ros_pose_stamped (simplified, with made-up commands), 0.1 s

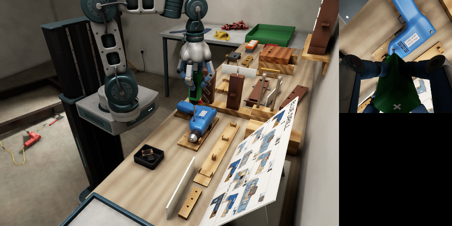R 392 127 241, 4 0 -100, 98 21 4, 34, tips 0 -26 155, 26 0 156, 0 28 156, -28 0 156. Base. Camera 803 -538 624, -53 65 -55, 79 61 -3
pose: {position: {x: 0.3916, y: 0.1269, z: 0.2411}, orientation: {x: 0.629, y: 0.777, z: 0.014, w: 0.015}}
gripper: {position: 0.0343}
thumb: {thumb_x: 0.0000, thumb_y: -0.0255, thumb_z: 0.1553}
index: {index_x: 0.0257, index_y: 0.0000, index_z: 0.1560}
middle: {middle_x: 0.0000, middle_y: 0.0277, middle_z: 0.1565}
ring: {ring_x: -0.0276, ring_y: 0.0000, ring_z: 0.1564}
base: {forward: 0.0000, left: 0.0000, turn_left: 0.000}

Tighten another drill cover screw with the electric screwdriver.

pose: {position: {x: 0.3916, y: 0.1270, z: 0.2470}, orientation: {x: 0.617, y: 0.787, z: 0.015, w: 0.014}}
gripper: {position: 0.0197}
thumb: {thumb_x: 0.0000, thumb_y: 0.0112, thumb_z: 0.1303}
index: {index_x: -0.0253, index_y: 0.0000, index_z: 0.1107}
middle: {middle_x: 0.0000, middle_y: -0.0255, middle_z: 0.1108}
ring: {ring_x: 0.0253, ring_y: 0.0000, ring_z: 0.1109}
